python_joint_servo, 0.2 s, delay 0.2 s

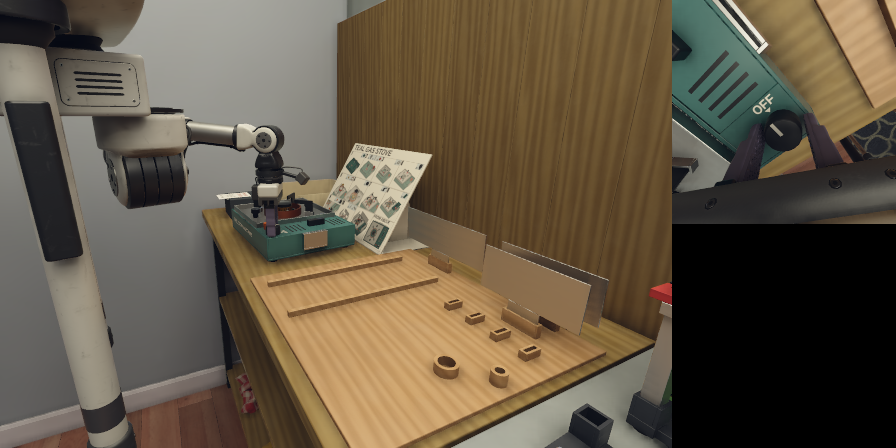R joints -95 100 86 139 80 84 -10, 528 132 934, 0 -1 -100, -55 -83 1, 43. Torso joints 637. Base. Camera 139 -685 1217, 56 78 -29, 81 -58 1
arm.servo_j([-1.662, 1.753, 1.504, 2.421, 1.394, 1.472, -0.171])
arm.gripper.move(0.043)
torso.move(0.637)
base.move(0.000, 0.000, 0.000)

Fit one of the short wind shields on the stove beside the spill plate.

arm.servo_j([-1.637, 1.802, 1.385, 2.398, 1.276, 1.519, -0.164])
